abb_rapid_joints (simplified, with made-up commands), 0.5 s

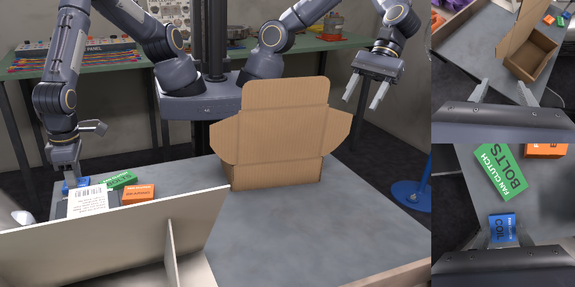R joints 30 42 -4 83 -20 45 -110, 467 -472 13, 0 0 -100, 100 -1 0, 50. L joints 47 31 43 94 -5 47 -67, 527 240 186, 29 -55 -79, -84 -54 7, 60. Torso joints 528. Base. Camera 1225 -286 495, -86 19 -47, 22 97 -1
T_ROB_R: MoveAbsJ [30.4,42.1,-3.9,83.0,-19.9,45.5,-109.8], v10, fine, tool0;
T_ROB_R: g_MoveTo 49.7;
T_ROB_L: MoveAbsJ [47.1,31.4,43.4,94.0,-5.1,47.4,-67.0], v10, fine, tool0;
T_ROB_L: g_MoveTo 59.6;
Set_torso [528.5];
Set_base [0.0,0.0,0.0];

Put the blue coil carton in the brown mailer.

T_ROB_R: MoveAbsJ [29.2,37.0,-3.3,83.0,-19.5,50.9,-110.1], v50, fine, tool0;
T_ROB_R: g_MoveTo 47.5;
T_ROB_L: MoveAbsJ [47.1,31.4,43.4,94.1,-5.1,47.4,-67.0], v10, fine, tool0;
Set_base [0.0,0.1,0.0];
